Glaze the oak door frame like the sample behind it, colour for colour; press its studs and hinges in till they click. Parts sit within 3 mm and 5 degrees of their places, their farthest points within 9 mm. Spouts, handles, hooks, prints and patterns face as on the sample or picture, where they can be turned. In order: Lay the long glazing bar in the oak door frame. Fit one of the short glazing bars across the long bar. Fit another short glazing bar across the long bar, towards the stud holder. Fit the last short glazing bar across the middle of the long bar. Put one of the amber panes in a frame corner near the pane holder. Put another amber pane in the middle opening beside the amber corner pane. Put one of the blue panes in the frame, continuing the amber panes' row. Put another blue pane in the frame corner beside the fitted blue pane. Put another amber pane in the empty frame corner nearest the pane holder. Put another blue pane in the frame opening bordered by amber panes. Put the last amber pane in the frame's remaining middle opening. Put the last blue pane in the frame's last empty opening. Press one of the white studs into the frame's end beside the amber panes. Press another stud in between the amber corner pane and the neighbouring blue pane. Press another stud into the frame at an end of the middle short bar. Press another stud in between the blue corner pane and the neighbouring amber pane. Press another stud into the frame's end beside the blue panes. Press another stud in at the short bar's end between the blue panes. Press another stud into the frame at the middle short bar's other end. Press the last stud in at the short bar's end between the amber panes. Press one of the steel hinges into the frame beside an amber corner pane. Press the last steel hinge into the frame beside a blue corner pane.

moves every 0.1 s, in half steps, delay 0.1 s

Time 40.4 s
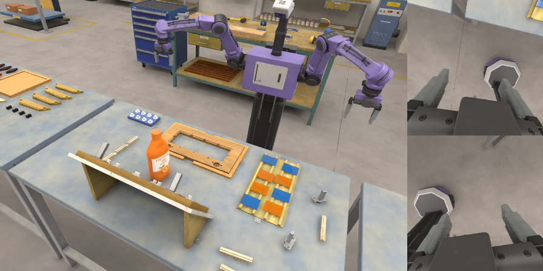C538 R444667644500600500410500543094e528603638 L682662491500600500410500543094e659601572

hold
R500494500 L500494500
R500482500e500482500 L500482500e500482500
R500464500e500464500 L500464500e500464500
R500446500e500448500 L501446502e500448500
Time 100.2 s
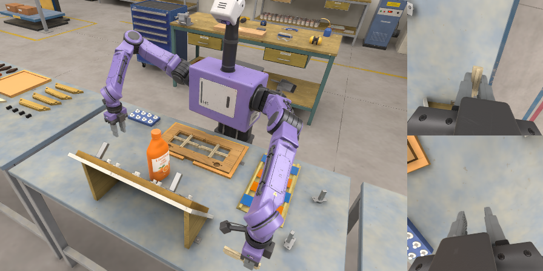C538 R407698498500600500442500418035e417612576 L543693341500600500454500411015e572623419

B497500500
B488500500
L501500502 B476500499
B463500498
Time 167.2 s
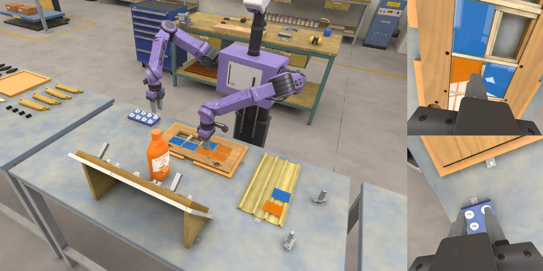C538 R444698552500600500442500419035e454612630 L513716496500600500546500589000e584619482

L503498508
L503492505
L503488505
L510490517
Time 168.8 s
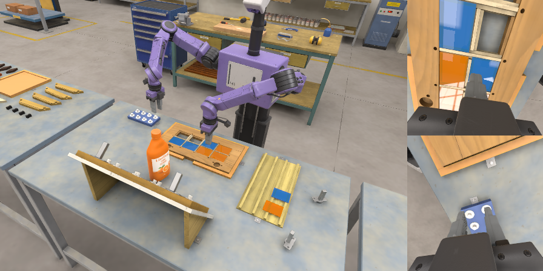C538 R444698553500600500442500419035e454612630 L516712502500600500546500589000e585615483

hold
L509484491500500500540
L518470477500500500540
L540466442500500500540e560488477
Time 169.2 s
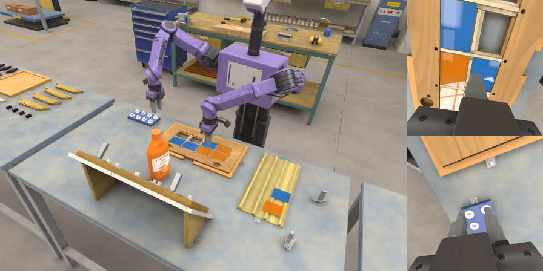C538 R444698552500600500442500419035e454612630 L516712502500600500546500589000e586614483

L561478413500500500536e582498467
L576490393e596506462
L582496383e598512465
L582500383500502500500
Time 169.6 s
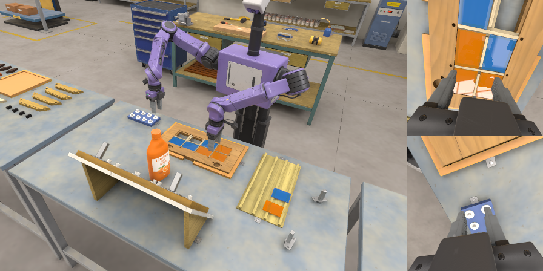C538 R444698553500600500442500419035e454613630 L524708489500600500546500589067e598613479

L582500383
L581500386
L582500383e581522487
L583500382e576526490
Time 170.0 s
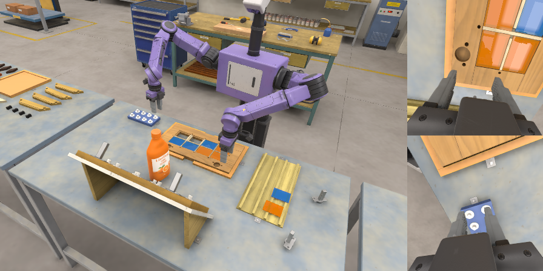C538 R444698552500600500442500419035e454613630 L538707469499600500546500589067e614616474

L582500383e569528493
L583502385e559524497
L583502385e549526497
L582500383e543526499
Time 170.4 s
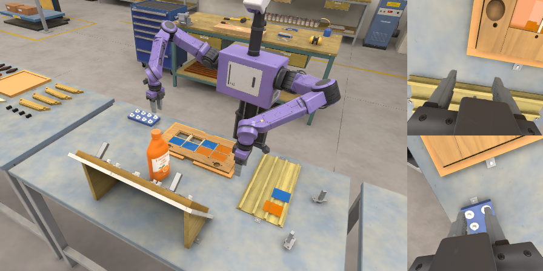C538 R444698552500600500442500419035e454613630 L552707449500600500547500589067e626620473

L582498383e533524499
L582500383e522526497
L582500383499502498500e514528495
L580504385
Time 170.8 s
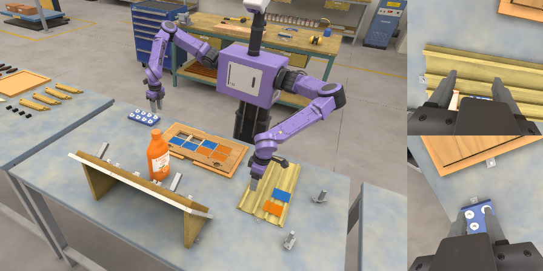C538 R444698552500600500442500419035e454613630 L566707429500600500546500589067e633625473

L578508389
L559524414
L538534443
L516532474
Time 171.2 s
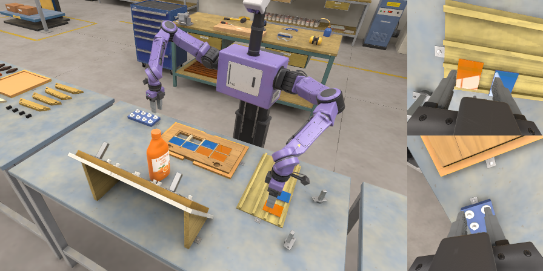C538 R444698552500600500442500419035e454612630 L579709411500600501547499588067e632630471

hold
hold
hold
hold
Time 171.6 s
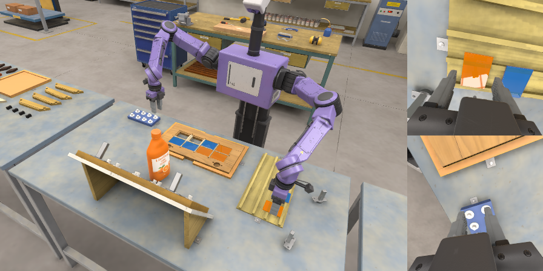C538 R444698552500600500442500419035e454612630 L581713408500600500547500588067e630632471

hold
L500516500
L500528500
L500530500
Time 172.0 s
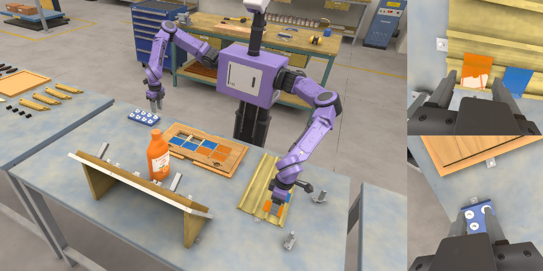C538 R444698552500600500442500419035e454612630 L581714408500600500547500588067e630632471

L500522500
hold
hold
hold
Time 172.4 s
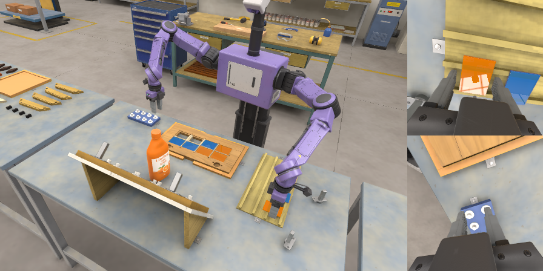C538 R444698552500600500442500419035e454612630 L581718407500600500547500588067e629634470

L500500500500500500479
L500500500
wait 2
L500494503
L494466509500500500493
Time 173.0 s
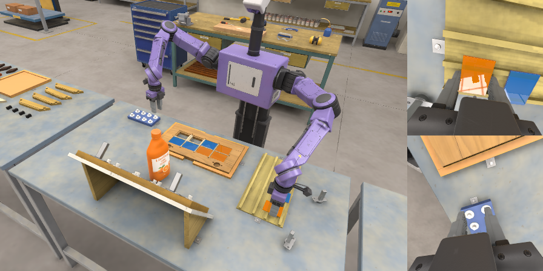C538 R444698552500600500442500419035e454612630 L581718407500600500547500588052e629634470

L483438522
L461434549501500502504e521464509
L438454583e517466510
L423478603e509470509
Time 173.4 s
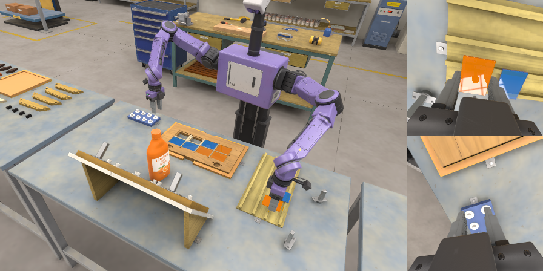C538 R444698552500600500442500419035e454612630 L579710411500600499547500588052e632630471

L416490610e495472506
L414498614e482474503
L414500614e472474502
L415500616e462472502
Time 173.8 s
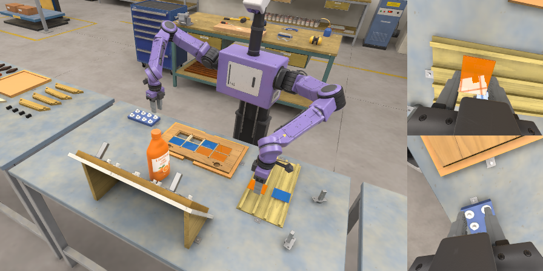C538 R444698552500600500442500419035e454612630 L565707429500600500547500588052e632625472

L416500613500498500500e452474502
L414500614e445476502
L414500614e436478503
L414500614e431478507
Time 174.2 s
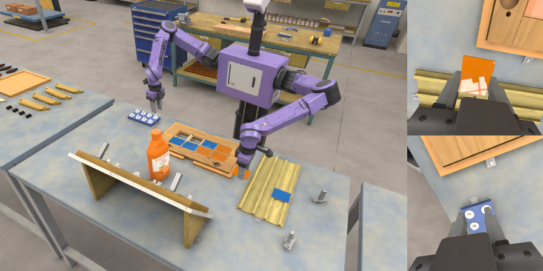C538 R444698552500600500442500419035e454612630 L551707448500600499546500589052e624620473

L416500613e422478511
L416500613e417480514
L416500613e415484518
L416500613e411486523
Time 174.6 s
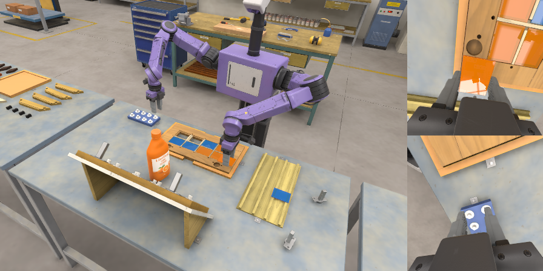C538 R444698552500600500442500419035e454612630 L536707467500600499546500589052e611616474

L414500614e408490529
L416500613e407492534
L414500614e406496540
L416500613e405500545
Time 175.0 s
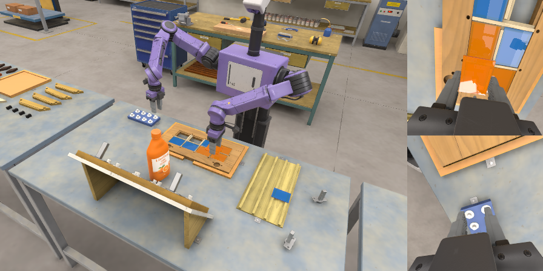C538 R444698552500600500442500419035e454612630 L522707487500600500546500589052e595614479

L416502613e406504551
L422514604e412514552
L431526590501498502500e420522549
L455538561e443528533
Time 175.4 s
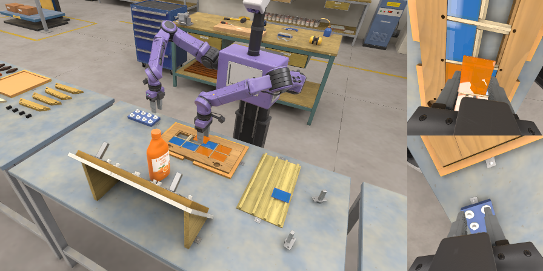C538 R444698552500600500442500419035e454612630 L507708506501600500546500589052e579615487

L476542532e466526517
L493532507e485520503
hold
hold
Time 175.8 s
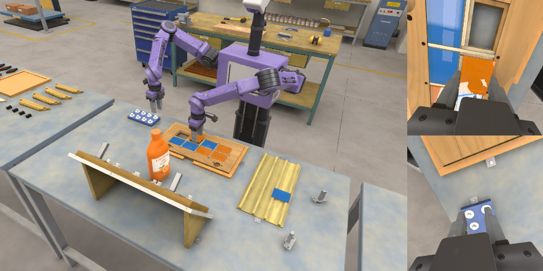C538 R444698553500600500442500419035e454612630 L501715514500600500546500589052e571619492

L502502499
hold
hold
L500502500
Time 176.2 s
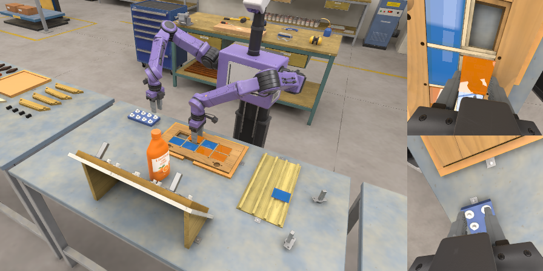C538 R444698552500600500442500419035e454612630 L501715514500600500546500589052e571619492

L500506500
L500508500
L500510500500500500515
hold
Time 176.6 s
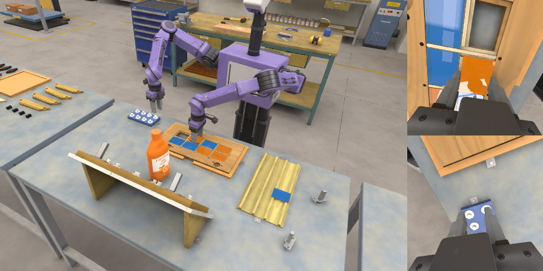C538 R444698552500600500442500419035e454612630 L501716514500600500546500589052e571620492

hold
hold
L500498500
L500490500
L503476498
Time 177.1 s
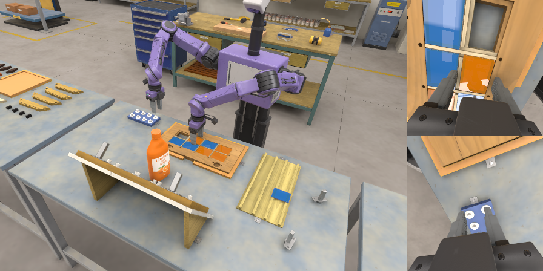C538 R444698552500600500442500419035e454612630 L501717514500600500545500589067e571620492

L517456486
L534446469
L559454441e569466463
L581472421e586476452
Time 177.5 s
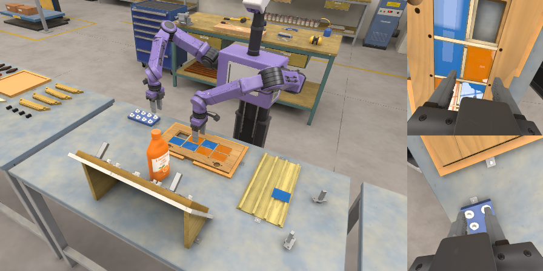C538 R444698553500600500442500419035e454612630 L504710511500600500545500589067e574616491

L596490407e600484447
L600496402e602490450
L601500404e605496455
L601500404e606502462
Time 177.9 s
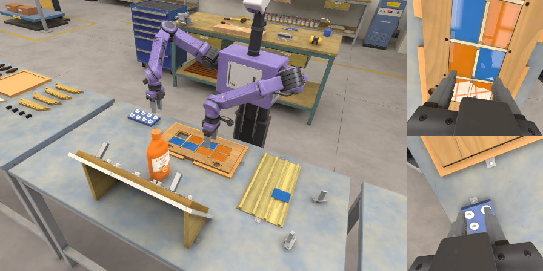C538 R444698552500600500442500419035e454613630 L520707495499600500546500589067e590612482

L601502404e607506468
L602502401e608510475
L602500401499498498500e608512483
L602500401e605516489
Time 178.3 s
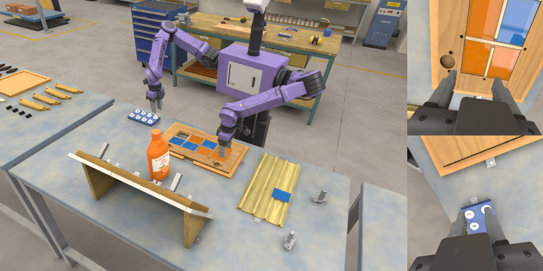C538 R444698552500600500442500419035e454612630 L537707479499600500545500589067e609613476

L601500404e601520494
L600500402e599524498
L600502402
L602500401
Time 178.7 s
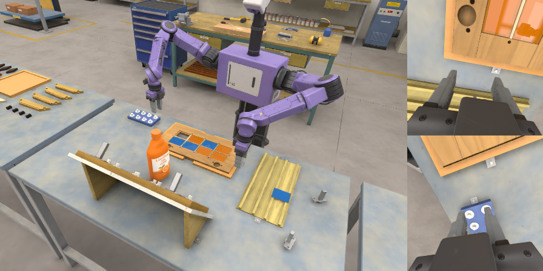C538 R444698552500600500442500419035e454613630 L554707462499600500545500589067e627616475

L602502401
L601500404e572532512
L600500402e565534513
L600500402e555532512
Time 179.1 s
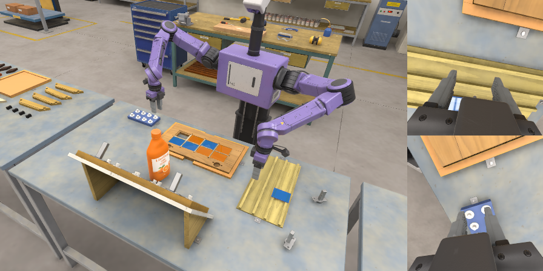C538 R444698552500600500442500419035e454612630 L571707446499600500545500589067e642621476

L600504402e545528512
L596510407e533526509
L574524428
L548536454
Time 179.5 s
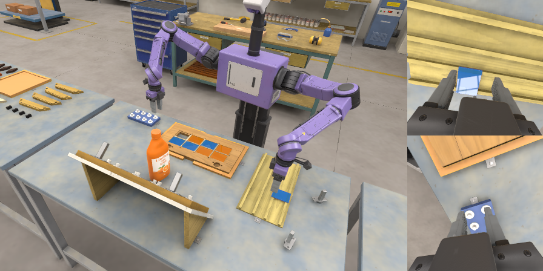C538 R444698552500600500442500419035e454613630 L588708430500600500545500589067e650626478

L521530478
L509518491
hold
hold
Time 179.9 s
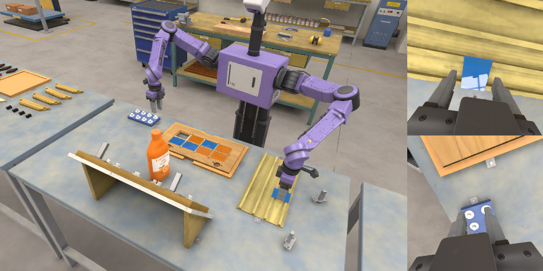C538 R444698552500600500442500419035e454612630 L592713425500600500545500589067e651628478

hold
L498516501500498500500
L498530501
L498532501
L498520501
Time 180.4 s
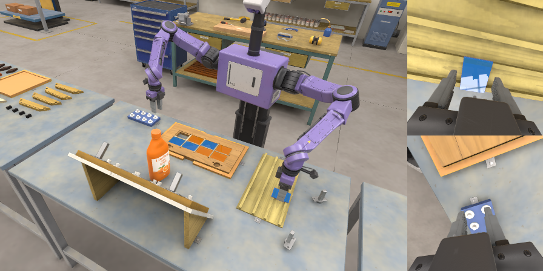C538 R444698552500600500442500419035e454612630 L592715425500600500544500590067e650629478

hold
L500502500
hold
L500500500500500500479
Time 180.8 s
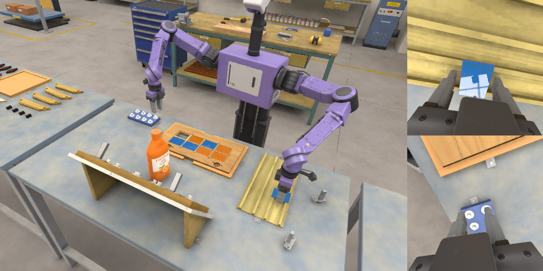C538 R444698552500600500442500419035e454612630 L592718425500600500544500590067e649629477

hold
hold
hold
L498482504500500500493
L491452509500500500504
